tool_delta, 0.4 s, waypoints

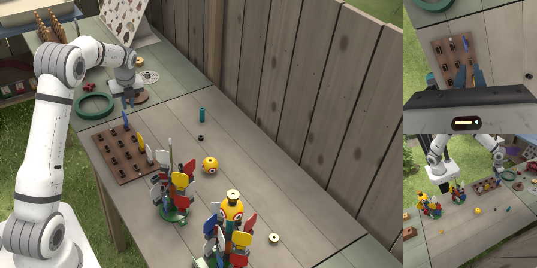R -258 923 1144, -6 99 13, 92 1 39, 15. Base. Camera 1939, 1 68 73, 100 -1 0

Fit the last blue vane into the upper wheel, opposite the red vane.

R539488568502503484500
